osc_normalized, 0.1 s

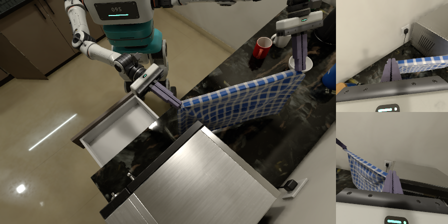R 677 303 1253, 61 78 -14, 79 -62 0, 2. L 550 729 1280, 66 20 -72, 29 -96 0, 2. Camera 1028 339 1900, -44 -9 -89, -4 100 -9

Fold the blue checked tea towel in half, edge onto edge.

[-0.107, -0.031, -0.049, -0.022, 0.012, 0.008, 1.00, -0.102, -0.031, -0.049, -0.011, 0.041, 0.000, 1.00]
